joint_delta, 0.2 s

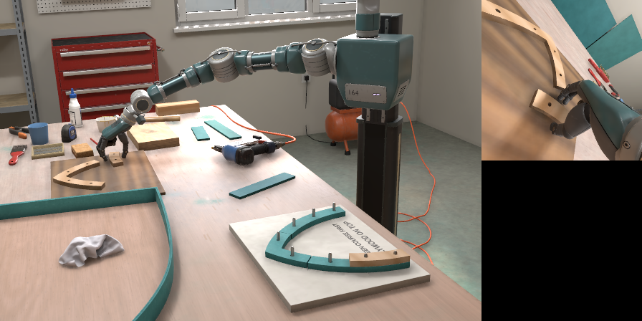R joints 60 82 -88 41 100 -29 -2, 396 -814 30, -8 -15 -99, 77 -64 4, 49, tips 15 14 124, 24 79 126, 6 78 126, -10 40 65, -21 39 59. Torso joints 646. Base. Camera 1848 657 684, -80 -51 -32, -53 85 -4

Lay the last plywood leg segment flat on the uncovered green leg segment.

R492491501487513505490491t500504500i500495500m500494500r500500500l500500500 B500500500
